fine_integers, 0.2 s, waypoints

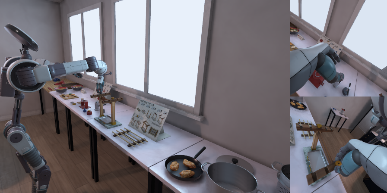R 697 59 1109, 1 0 -100, -76 -65 -1, 17, tips 21 38 153, 34 76 155, 8 76 154. L 616 431 1230, 58 -57 -58, -70 -71 0, 47, tips 21 -24 153, 30 -91 155, 6 -91 154. Base. Camera -161 -1717 1577, 62 74 -26, 77 -63 3
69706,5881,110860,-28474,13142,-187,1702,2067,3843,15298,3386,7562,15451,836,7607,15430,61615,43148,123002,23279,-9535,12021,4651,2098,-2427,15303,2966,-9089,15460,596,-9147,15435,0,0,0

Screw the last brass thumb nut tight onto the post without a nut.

69766,5670,110860,-23930,20277,-76,204,2281,5517,14803,3222,6698,15168,812,6855,15142,61550,43121,122983,23272,-9538,12015,4634,2096,-2438,15304,2962,-9085,15461,598,-9139,15431,-10,10,0
